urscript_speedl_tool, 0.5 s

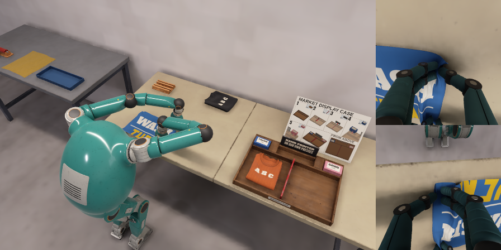R -190 1360 1175, -14 99 9, -86 -17 48, 6, tips 0 -11 143, 12 12 144, -12 12 145. L -100 1359 1329, -14 99 8, 86 16 -49, 1, tips 0 9 142, 12 -9 145, -12 -9 145. Base. Camera 2176, -1 71 71, 100 1 0

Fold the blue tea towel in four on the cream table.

speedl(in_tool([0.000, 0.003, 0.000, -0.02, 0.00, 0.00]), a=5) # right
rq_move(255) # right
set_thumb([0.000, 0.002, 0.006]) # right
set_index([0.000, -0.004, 0.004]) # right
set_middle([0.000, -0.006, 0.004]) # right
speedl(in_tool([0.000, -0.004, 0.001, 0.04, 0.00, 0.00]), a=5) # left
rq_move(255) # left
set_thumb([0.000, -0.003, -0.001]) # left
set_index([0.000, 0.003, -0.002]) # left
set_middle([0.000, 0.003, -0.002]) # left
set_base([0.000, 0.000, 0.000])
